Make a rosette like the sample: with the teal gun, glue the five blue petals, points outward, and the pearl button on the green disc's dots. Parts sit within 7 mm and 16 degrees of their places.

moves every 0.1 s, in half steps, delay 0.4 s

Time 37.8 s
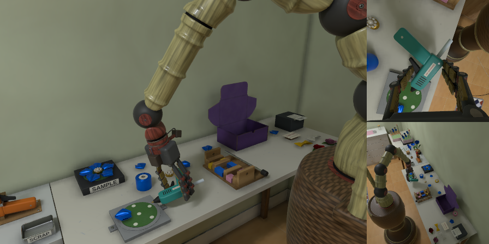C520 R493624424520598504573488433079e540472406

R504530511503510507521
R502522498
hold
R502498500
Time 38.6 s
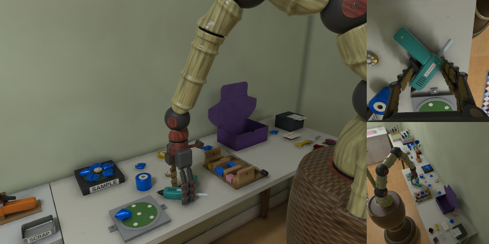C520 R495635436500600500551500414082e544476416

hold
hold
R506474501
R511450508500500500468
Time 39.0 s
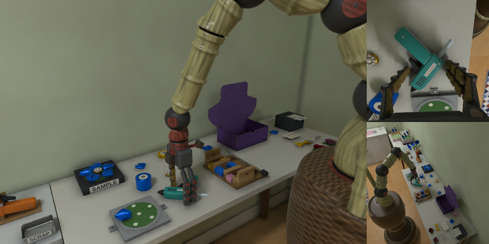C520 R495635436500600500551500414100e543476416

R535438538500502502500
R567444567500504500500
R589452592500506500500
R596454599500506500500
R598456602500506498500
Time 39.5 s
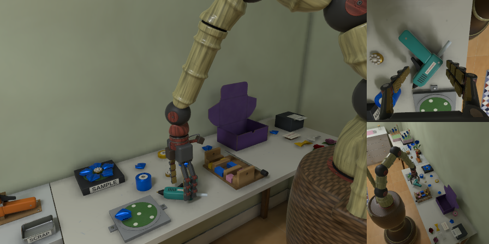C520 R498628439500600501551501414100e548470417

R598454600500506498500
R596452599500506498500
R596450599500506498500
R594446601502506498500
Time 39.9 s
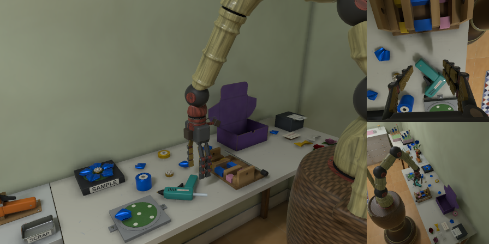C520 R516619458499600500547500412073e563462425

R596446599502506498500
R596444599502506498500
R596446599500506498500
R594444601500506498500
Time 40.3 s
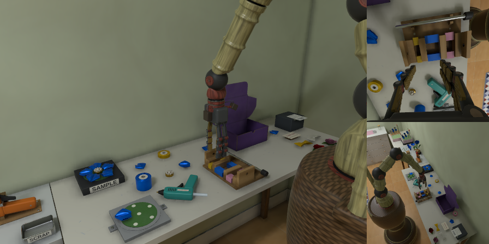C520 R535610478499600499544500410068e577457432

R594444601502506498500
R596448601502506498500
R598452602502506498500
R600466604500506498500
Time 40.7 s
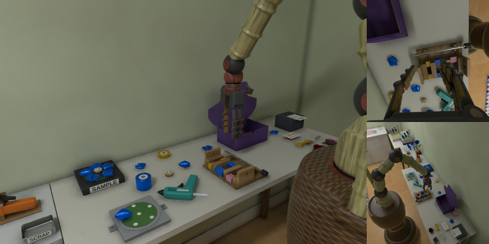C520 R554599498499600499540500408068e589453437

R599480606500506498500
R601498606500506498500
R601510606502506498500
R600528602502508498500
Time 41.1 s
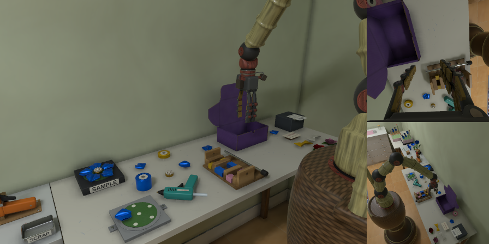C520 R573590518499600500536500407068e599453443

R596542599502508498500
R591556596502508498500
R587568592502506498500
R584578587502506498500
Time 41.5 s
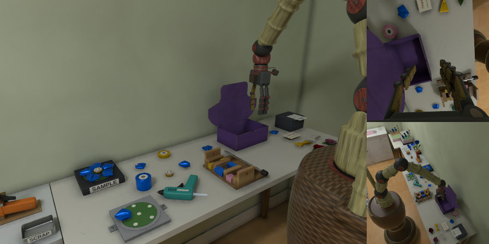C520 R593592539499600499532500405068e607460456

R581586583502506498500
R572590575504506499500
R563588566504506499500
R547568550
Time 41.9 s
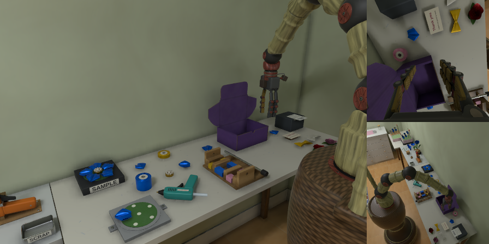C520 R611605558499600499528499404068e615476473

R532548531502502498500
R514522514
R503506505
hold
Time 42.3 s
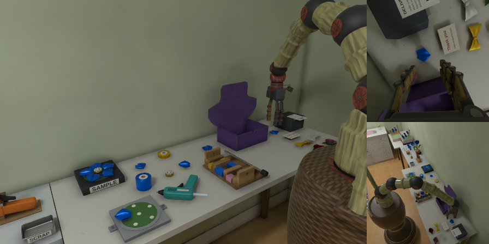C520 R624622571499600499524499403068e621494485

hold
hold
hold
hold
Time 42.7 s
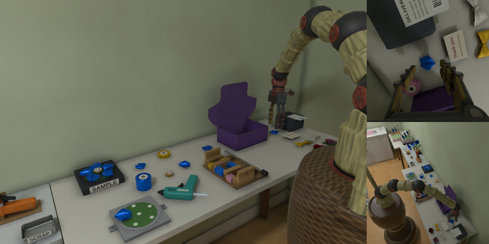C520 R626625574500600500524500403068e622498486

R497496495
hold
hold
hold
R502518500500502500500
